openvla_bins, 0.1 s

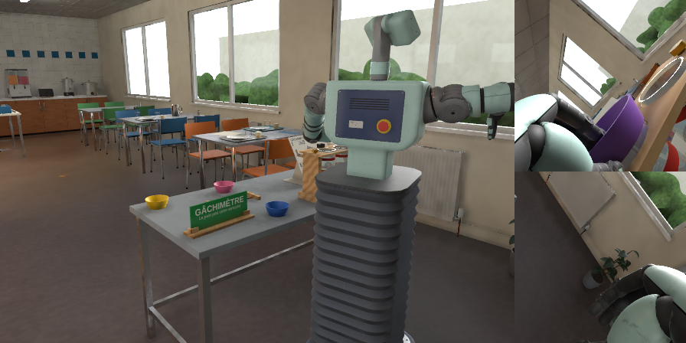R 939 -141 1523, 0 97 25, 57 -21 80, 26, tips 13 21 104, 18 59 105, 3 59 105. L 542 -151 1990, -7 64 76, 6 77 -64, 8, tips 13 -28 104, 17 -49 106, 4 -48 105. Base. Camera 621, -1 -97 -25

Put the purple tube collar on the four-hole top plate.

128 128 128 128 128 128 82 128 128 128 128 128 128 128 128 128 128 128 128 128 128 128 101 128 130 128 128 125 128 128 125 128 128 128 128
